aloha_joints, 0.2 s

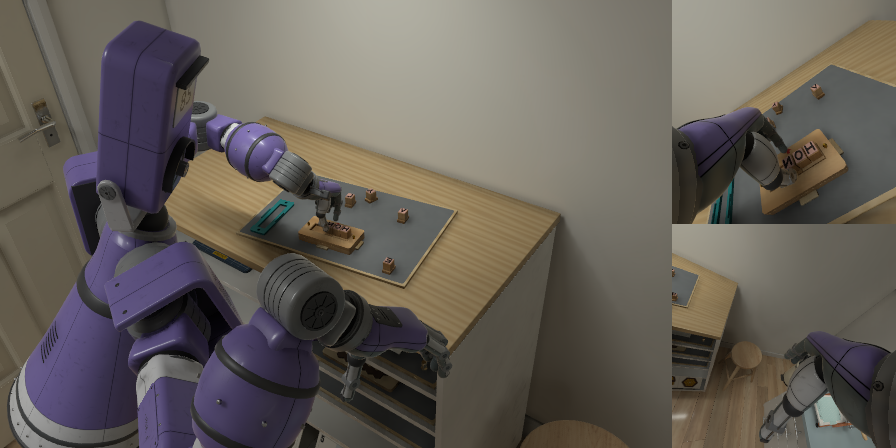R joints -49 76 128 114 102 -103 13, 292 -451 329, 0 0 -100, 100 0 0, 96, tips 15 -12 123, 21 106 124, 4 106 125, -13 107 122. L joints 112 54 -94 124 48 -95 105, 491 215 59, 1 0 -100, -82 -57 -1, 16, tips 15 -25 124, 15 -69 126, 6 -43 73, -10 -40 66. Torso joints 431. Base. Camera 52 -919 961, 30 74 -60, 90 -42 -7
[1.954, 0.943, -1.639, 2.165, 0.835, -1.660, 1.828, 0.17, 0.015, -0.025, 0.124, 0.015, -0.069, 0.126, 0.006, -0.043, 0.073, -0.010, -0.040, 0.066, -0.857, 1.327, 2.242, 1.986, 1.779, -1.803, 0.225, 1.00, 0.015, -0.012, 0.123, 0.021, 0.106, 0.124, 0.004, 0.106, 0.125, -0.013, 0.107, 0.122, 0.431, 0.000, 0.000, 0.000]

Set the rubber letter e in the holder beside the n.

[1.984, 0.900, -1.603, 2.150, 0.885, -1.708, 1.822, 0.17, 0.015, -0.025, 0.124, 0.015, -0.069, 0.126, 0.006, -0.043, 0.074, -0.010, -0.040, 0.066, -0.858, 1.327, 2.240, 1.985, 1.778, -1.802, 0.224, 1.00, 0.015, -0.012, 0.123, 0.021, 0.106, 0.124, 0.004, 0.106, 0.125, -0.013, 0.107, 0.122, 0.431, 0.000, 0.000, 0.000]
